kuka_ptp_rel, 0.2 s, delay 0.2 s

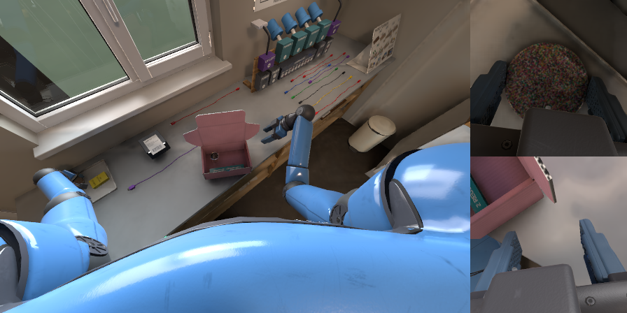R joints 19 17 99 38 -110 -70, 545 -242 146, 21 54 -81, 92 -39 -2, 65. L joints 53 46 29 -4 -47 9, 491 775 22, 25 42 -87, 86 -51 0, 88. Torso joints 672. Base. Camera 95 -10 800, 47 -8 -88, -16 -99 0

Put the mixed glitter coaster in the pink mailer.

L: PTP_REL {A1 0.06, A2 0.10, A3 -0.18, A4 0.04, A5 0.08, A6 -0.08}
L: GRIP(78.2)
